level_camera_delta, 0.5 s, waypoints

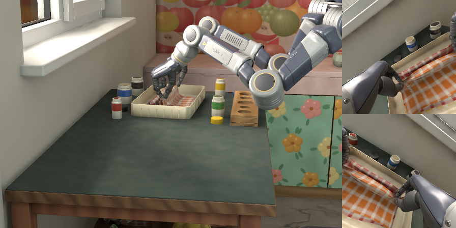R 19 433 2028, -3 99 -13, -98 0 21, 0, tips 14 38 124, 17 52 124, 7 45 63, -10 43 56, -22 42 51. L -21 433 1837, 2 99 13, 98 0 -20, 0, tips 16 -42 123, 16 -57 124, 6 -45 63, -10 -43 56, -22 -42 51. Base. Camera 1278, 0 26 97, 100 0 0

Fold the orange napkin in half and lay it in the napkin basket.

R484512504498500487501t503518493i503484493m500500500r500500500l500500500 L484512503496501487500t502485494i502516494m500500500r500500500l500500500 B500500500
